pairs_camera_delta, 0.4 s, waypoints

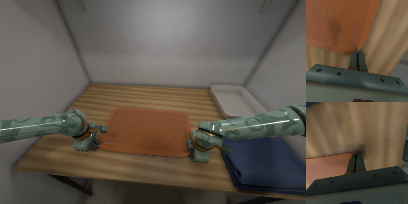R 182 239 507, 1 67 74, -9 74 -67, 4. L -279 211 540, 3 68 74, -9 74 -67, 4. Base. Head 5 41. Camera 1309, 0 -75 -66

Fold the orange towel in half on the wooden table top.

R: position x=+0 y=-1 z=+0 rotation rx=-0.1 ry=+0.1 rz=+0.0 grip=-1 | L: position x=-1 y=+0 z=+1 rotation rx=-0.1 ry=-0.1 rz=+0.1 grip=-1 | base forward=+0 left=+0 turn_left=+0.0
